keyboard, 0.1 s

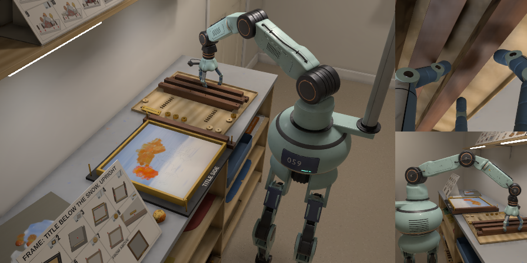R 64 1064 1892, 0 100 0, 47 0 88, 77, tips 0 -25 147, 50 29 147, -50 29 147. Base. Camera 1110, 1 59 81, 100 -1 0

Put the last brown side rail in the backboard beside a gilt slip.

> x21 thumb 0 1 0
